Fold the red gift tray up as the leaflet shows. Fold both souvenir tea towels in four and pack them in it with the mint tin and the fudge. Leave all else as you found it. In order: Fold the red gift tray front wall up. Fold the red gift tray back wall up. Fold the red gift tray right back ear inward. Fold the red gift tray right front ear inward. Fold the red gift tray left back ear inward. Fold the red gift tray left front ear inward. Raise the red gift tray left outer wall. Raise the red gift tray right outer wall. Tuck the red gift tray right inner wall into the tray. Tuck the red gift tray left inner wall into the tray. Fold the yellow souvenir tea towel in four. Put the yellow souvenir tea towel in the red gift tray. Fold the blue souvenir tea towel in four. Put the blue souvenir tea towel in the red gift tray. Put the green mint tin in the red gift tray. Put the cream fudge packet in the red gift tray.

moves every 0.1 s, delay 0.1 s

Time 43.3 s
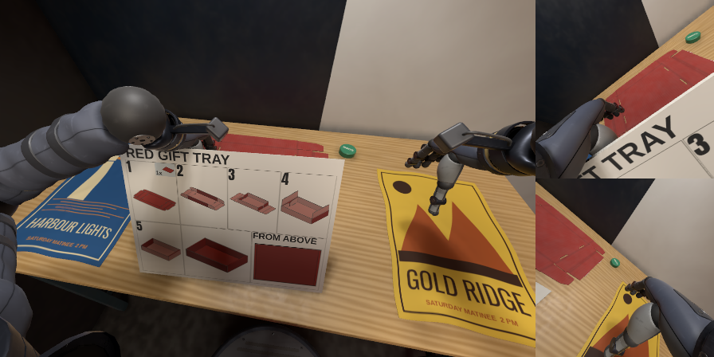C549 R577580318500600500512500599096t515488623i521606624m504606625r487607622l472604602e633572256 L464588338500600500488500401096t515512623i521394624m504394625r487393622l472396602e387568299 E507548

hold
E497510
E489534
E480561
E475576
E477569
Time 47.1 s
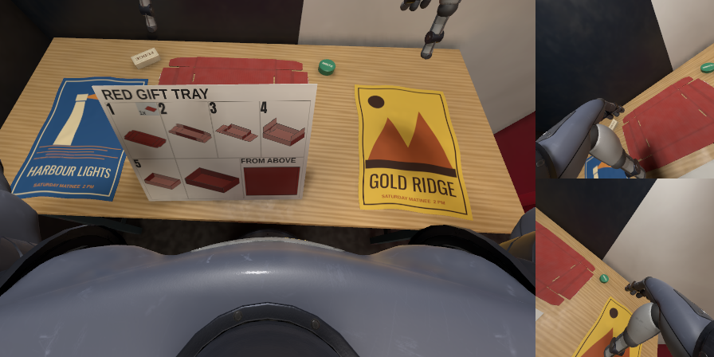C569 R563560341500600500500500600096t515488623i521606624m504606625r487607622l472604602e625555288 L452560358500600500500500400096t515512623i521394624m504394625r488393622l472396602e389552303 E500569

R500482500e500481499 L500482500e500481500
R500485500e501482497 L500485500e499482499
R500491499e502487497 L500490500e499487498
hold
R500500500
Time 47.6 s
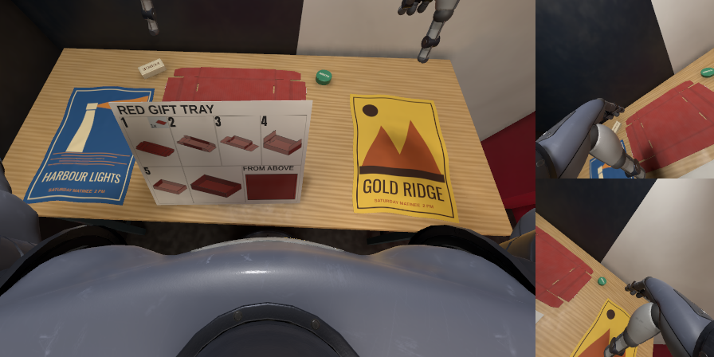C569 R563562341500600500500500600096t515488623i521606624m504606625r487607622l472604602e625556287 L452562358500600500500500400096t515512623i521394624m504394625r488393622l472396602e389553302 E500569

R500499501
hold
hold
B500500502
B500500508
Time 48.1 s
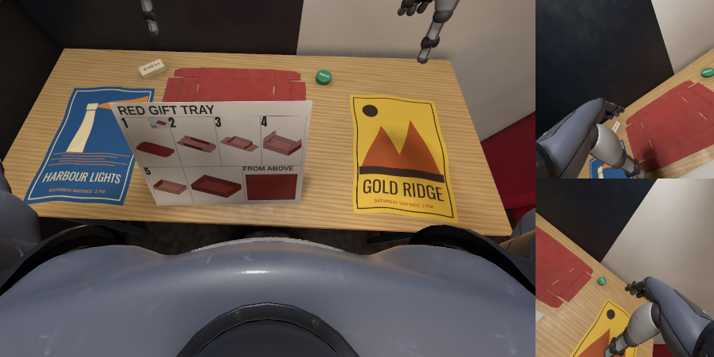C569 R563562341500600500500500600096t515488623i521606624m504606625r487607622l472604602e625556287 L452562358500600500500500400096t515512623i521394624m504394625r488393622l472396602e389553302 E500569

B500500517
B500500527
R498500500 L498500500 B500500537
L498500499 B500500546
R498499500 L498500499 B500500553
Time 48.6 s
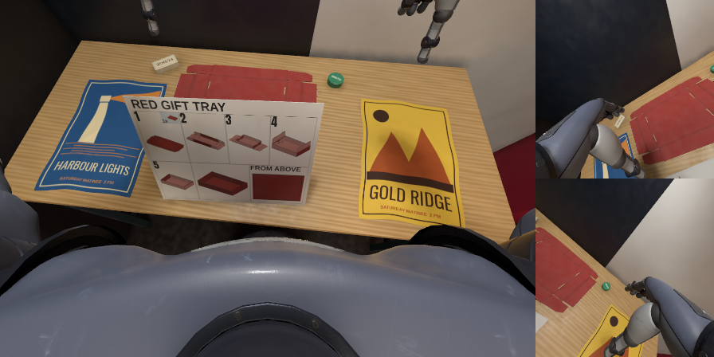C569 R563562341500600500500500600096t515488623i521606624m504606625r487607622l472604602e624556289 L452562358500600500500500400096t515512623i521394624m504394625r488393622l472396602e387553300 E500569

B500500559
B500500566
B500500571
R499500500 B500500575
L499500499 B500500578
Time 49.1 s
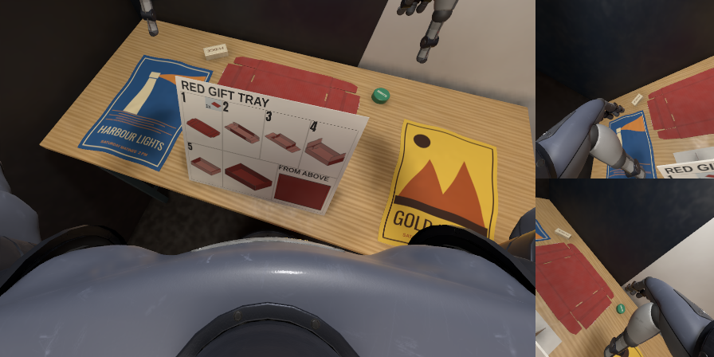C569 R563562342500600500500500600096t515488623i521606624m504606625r487607622l472604602e625556287 L452562358500600500500500400096t515512623i521394624m504394625r488393622l472396602e388553302 E500569

B500500581
L499499499 B500500582
B500500581
B500500579
B500500577
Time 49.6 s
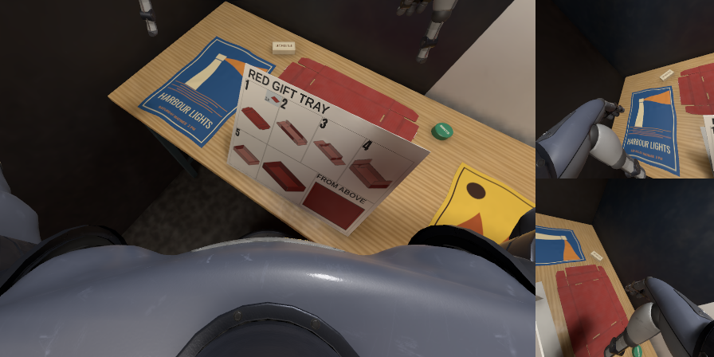C569 R563562342500600500500500600096t515488623i521606624m504606625r487607622l472604602e625556287 L451562357500600500500500400096t515512623i521394624m504394625r487393622l472396602e388553302 E500569

B500500573
B500500568
L501500500 B500500562
B500500556
B500500548
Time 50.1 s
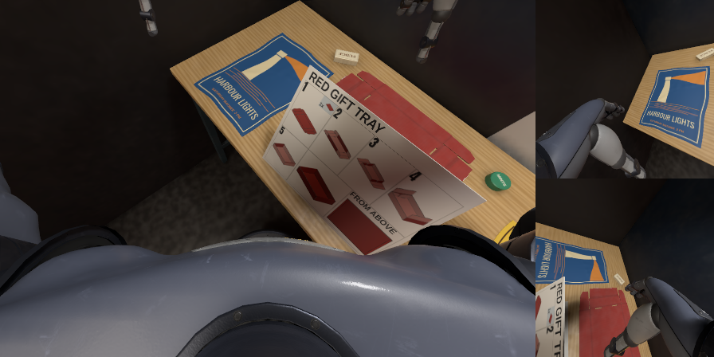C569 R563562342500600500500500600096t515488623i521606624m504606625r487607622l472604602e625556287 L452562358500600500500500400096t515512623i521394624m504394625r487393622l472396602e388553302 E500569

B500500539
R501500499 B500500530
R502500499 L502500500 B500500521
B500500512
B503500504
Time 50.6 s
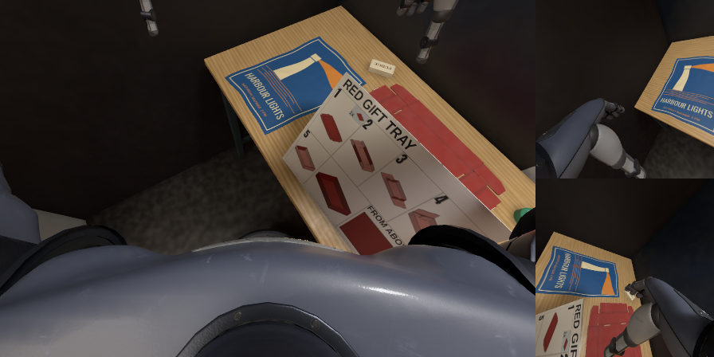C569 R563562342500600500500500600096t515488623i521606624m504606625r487607622l472604602e625556287 L452562358500600500500500400096t515512623i521394624m504394625r487393622l472396602e389553302 E500569

L501499500 B514500500
R501500501 B530500499
B544500500
B552500500
B554500500
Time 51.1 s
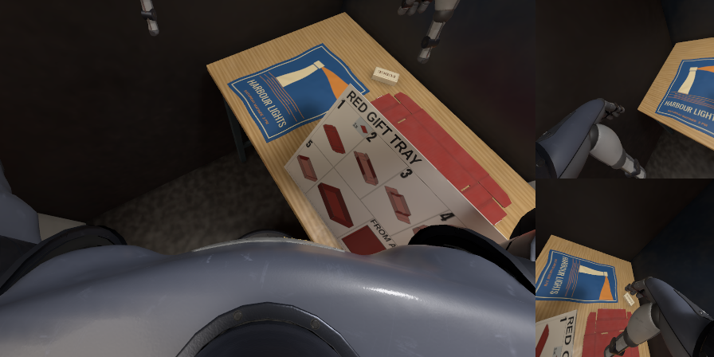C569 R563561342500600501500499600096t515488623i521606624m504606625r487607622l472604602e625556289 L452561358500600501500501400096t515512623i521394624m504394625r488393622l472396602e388553304 E500569

B549500500
B538500500
B523500500
B509500499
B500500493
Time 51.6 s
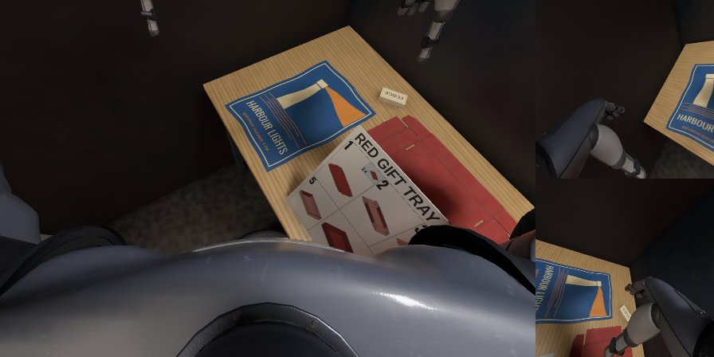C570 R563562341500600499500501600096t515488623i521606624m504606625r487607622l472604602e625556286 L452562357500600499500499400096t515512623i521394624m504394625r487393622l472396602e389553301 E500569

L500498496 B498500484
B499500474
R502501501 L502501502 B501500465
B501500456
L502500501 B500500448
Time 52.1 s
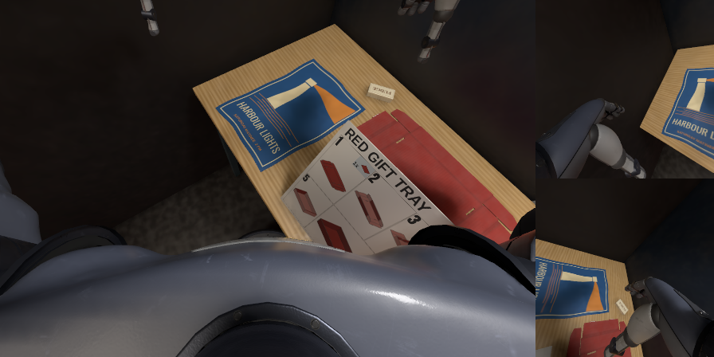C569 R563562341500600500500500600096t515488623i521606624m504606625r487607622l472604602e627556285 L452562358500600500500500400096t515512623i521394624m504394625r487393622l472396602e390553304 E500569

R501499498 B500500442
B500500436
R501500499 B500500430
L501501501 B500500425
B500500422
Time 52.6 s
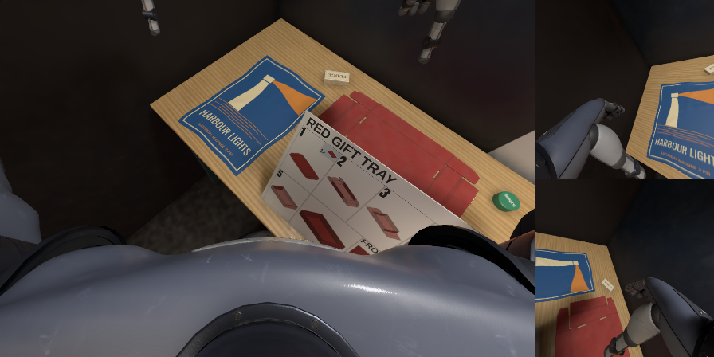C569 R564562341500600500500500600096t515488623i521606624m504606625r487607622l472604602e626556287 L452562358500600500500500400096t515512623i521394624m504394625r487393622l472396602e389553303 E500569

R501500499 B500500420
L500499499 B500500418
B500500418
B500500419
B500500421
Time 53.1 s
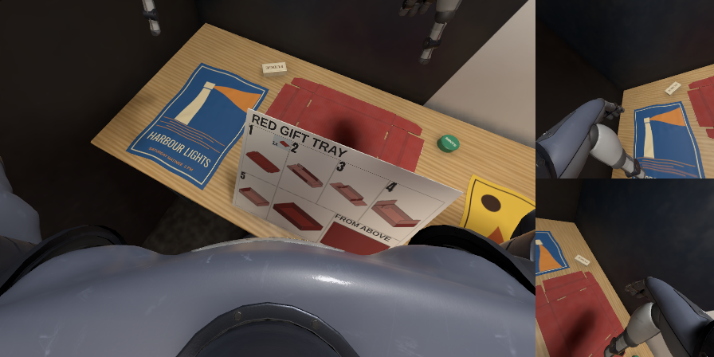C569 R564562341500600500500500600096t515488623i521606624m504606625r487607622l472604602e626556286 L453562358500600500500500400096t515512623i521394624m504394625r488393622l472396602e389553303 E500569

B500500424
B500500428
B500500434
B500500440
B500500447
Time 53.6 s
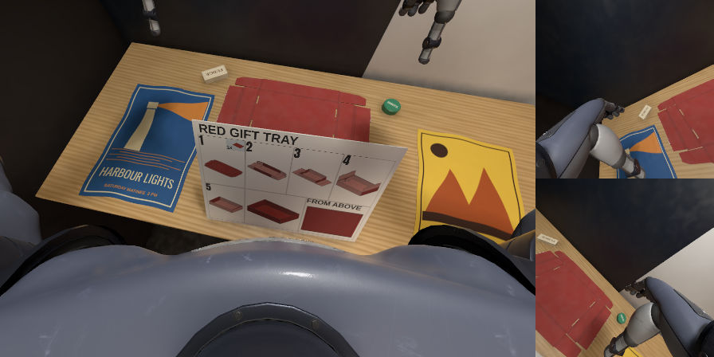C569 R564562341500600500500500600096t515488623i521606624m504606625r487607622l472604602e626556286 L453562358500600500500500400096t515512623i521394624m504394625r488393622l472396602e389553303 E500569

B500500454
R499499500 B500500463
R498499500 L499500499 B500500472
L498500499 B500500481
B500500490
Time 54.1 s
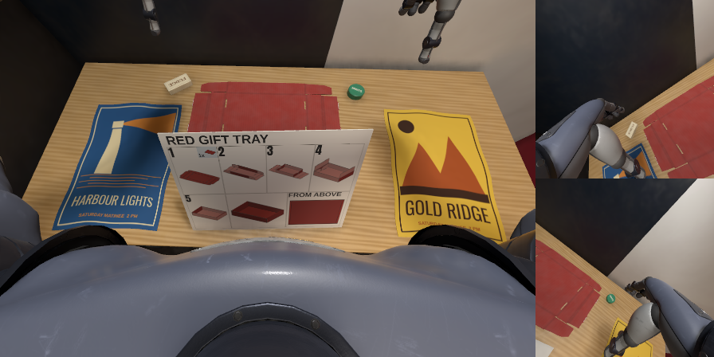C569 R563562341500600500500500600096t515488623i521606624m504606625r487607622l472604602e625556287 L452562358500600500500500400096t515512623i521394624m504394625r488393622l472396602e389553303 E500569

R499500501 L498500500
R499500501
hold
hold
hold
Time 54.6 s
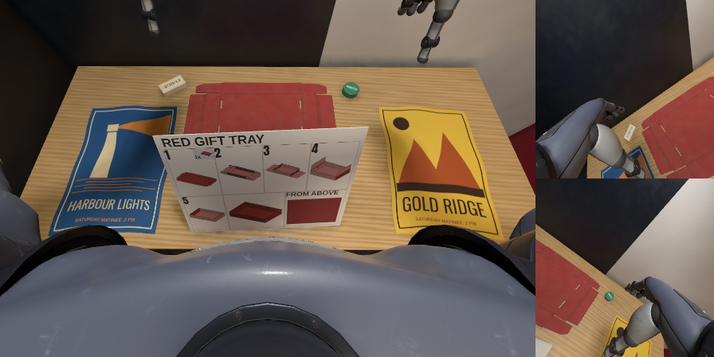C569 R563562341500600500500500600096t515488623i521606624m504606625r487607622l472604602e625556287 L452562358500600500500500400096t515512623i521394624m504394625r488393622l472396602e389553302 E500569

E500489
E500465
E500439
E500424
E500433
hold
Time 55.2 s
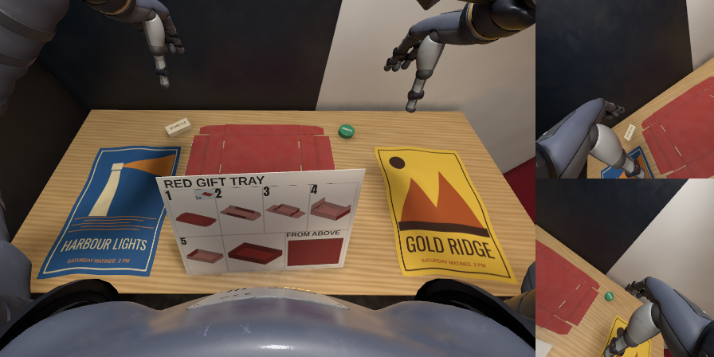C558 R563565338500600500500500600096t515488623i521606624m504606625r487607622l472604602e625559284 L452565354500600500500500400096t515512623i521394624m504394625r487393622l472396602e389556299 E500557

hold
hold
hold
hold
hold
hold
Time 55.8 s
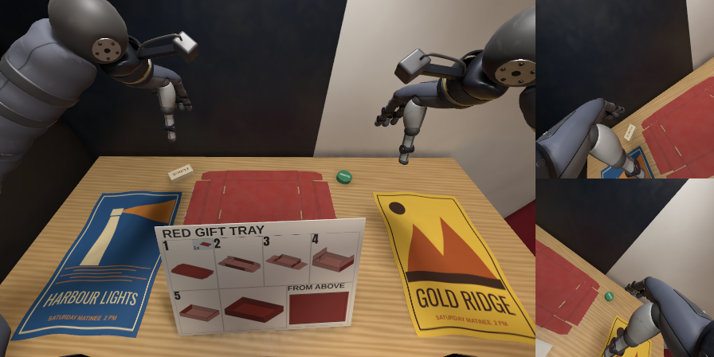C549 R563567336500600500500500600096t515488623i521606624m504606625r487607622l472604602e625561282 L452567352500600500500500400096t515512623i521394624m504394625r487393622l472396602e389559297 E500549

hold
L502502500499502501500
L505507500497506502500
L508513499495510502500e501500501
L511520498493515503500e500499500
L514524498491519504500e503500503
L517529497490523504500e506501505
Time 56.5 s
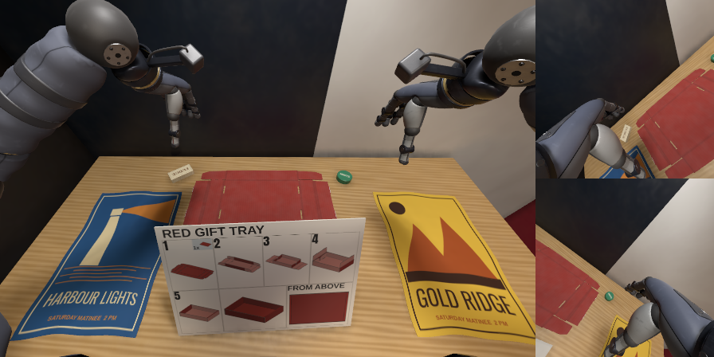C549 R563568336500600500500500600096t515488623i521606624m504606625r487607622l472604602e625561282 L455573352496600493485493401096t515512623i521394624m504394625r488393622l472396602e389559297 E500549

L519533496489526503500e506502505
L520535495488528501500e506501505
L520538494489530499500e506501505
L519539493490531497500e505501504
L518539494491530495500e508501506
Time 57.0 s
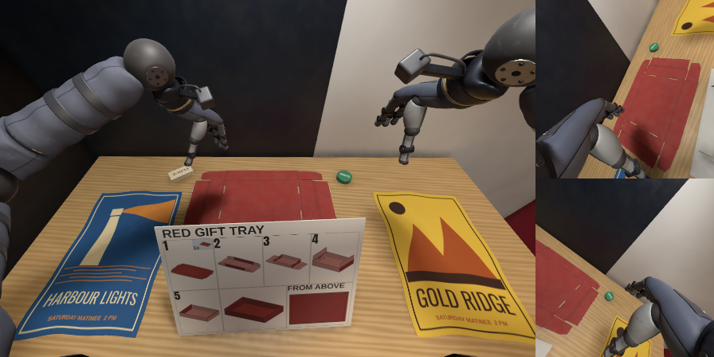C549 R563567336500600500500500600096t515488623i521606624m504606625r487607622l472604602e625561282 L465591349484596478441472424096t515512623i521394624m504394625r488393622l472396602e393559300 E500549

L517539495493529493500e508501506
L515540496495527491500e507502505
L513539499497524490500e507501505
L511538502499521489500e508503505
L508536505502518489500e507501505
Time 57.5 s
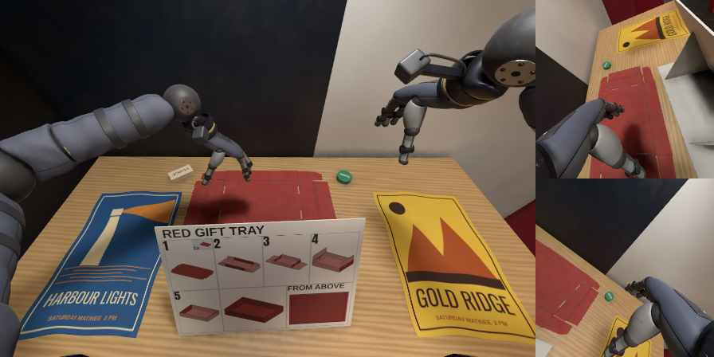C549 R563567336500600500500500600096t515488623i521606624m504606625r487607622l472604602e625561282 L474614347485596475407477471096t515512623i521394624m504394625r488393622l472396602e398560304 E500549

L505535507504515490500e506500504
L501532510506512491500e506501504
L499529512507510492500e506502503
L496528512508508494500e505501503
L495525512508506496500e504500502
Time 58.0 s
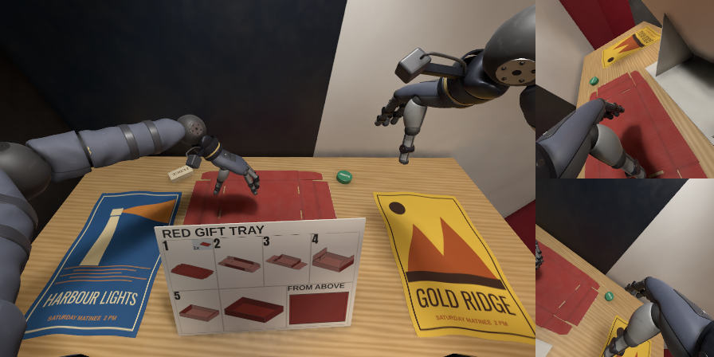C549 R563568336500600500500500600096t515488623i521606624m504606625r487607622l472604602e625562282 L476631351495599484400494492096t515512623i521394624m504394625r488393622l472396602e401561306 E500549

L494520512508504497500e504500503
L494516511507503498500e503499502
L494512509506503499500e502501501
L496508506504502499500e502500501
L498504503
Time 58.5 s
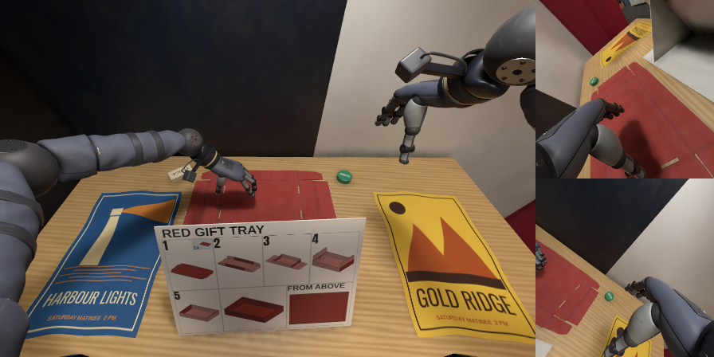C549 R563567336500600500500500600096t515488623i521606624m504606625r487607622l472604602e625561282 L474641358499600498400499500096t515512623i521394624m504394625r487393622l472396602e403561307 E500549

L499502501501500500500
hold
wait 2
Rm500497500
Ri498500500m500480498r500487501l500497502
Ri496500500m501453483r500460494l502476507
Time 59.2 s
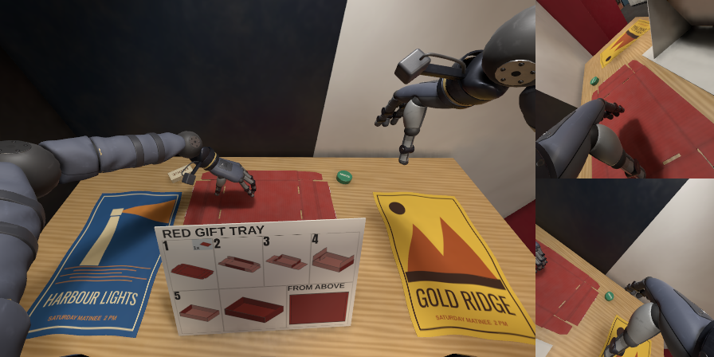C549 R563567336500600500500500600096t515488623i521606624m504606625r487607622l472604602e625561282 L473643359500600500400500500096t515512623i521394624m504394625r487393622l472396602e404561308 E500549

Ri495500500m502443459r502438468l506444494
Ri496500500m502459454r503447450l507438465
Rm501483466r502474452l505460454
Rr501495472l502489463
Rm500499495l500500487
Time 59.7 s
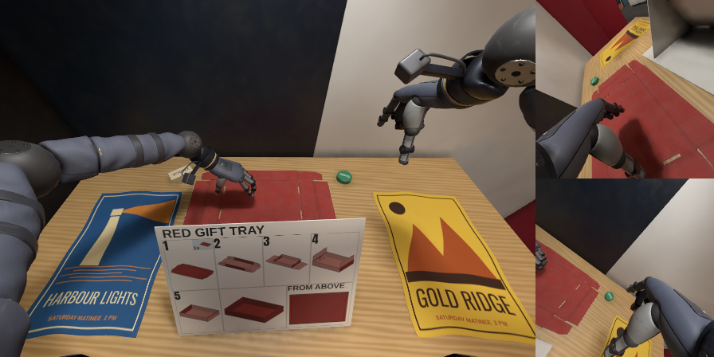C549 R563567336500600500500500600072t515488623i516605624m506544577r490540572l479538569e625561282 L473643359500600500400500500096t515512623i521394624m504394625r487393622l472396602e404561308 E500549

Rr500500498l501500497
R499501501r500500499l500500498
R495504504498499501500l501500498
R489508508496498503500e495500507
R482514513494497505500l500500499e493501510
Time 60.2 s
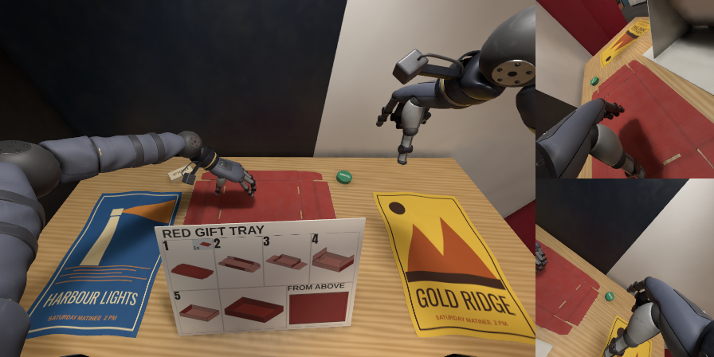C549 R562568337499600499499501600072t515488623i515605624m506543574r490540566l479538561e625562283 L473643359500600500400500500096t515512623i521394624m504394625r488393622l472396602e403561308 E500549

R475520518492496506500e487501516
R468526522490495506500e483502521
R463533524489495507500l500501499e479504523
R459540525489496507500e478504523
R456545526488497506500e474502525
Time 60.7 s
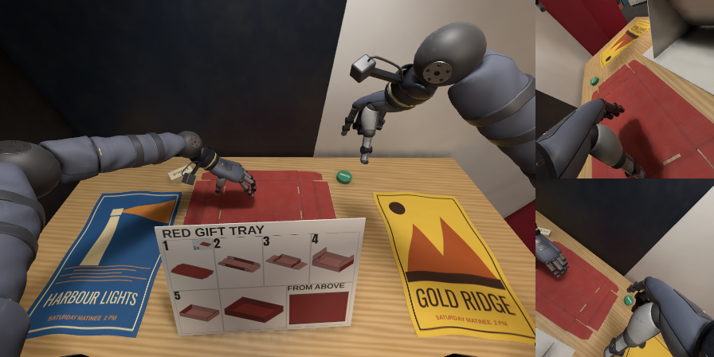C549 R548580346490598482491517598072t515488623i515605624m506543574r490540566l478539560e617563292 L473643359500600500400500500096t515512623i521394624m504394625r487393622l472396602e404561308 E500549

R455550526488498505500e469501527
R455555525489499504500e465500527
R459558524491501502500e465499524
R465560524494502499500e462498523
R472559524497503497500e462498520
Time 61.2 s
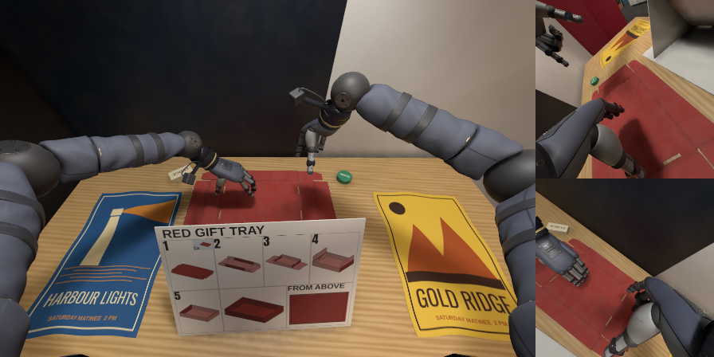C549 R524608359483590461486537592072t515488623i515605624m506543574r490540566l478539559e600563306 L473643359500600500400500500096t515512623i521394624m504394625r488393622l472396602e404561307 E500549

R480555525500504496500e461498518
R488549528503504495500e461495516
R494541530506504494500e463494513
R499532532508503493500e466495509
R502522532510502493500e469494507
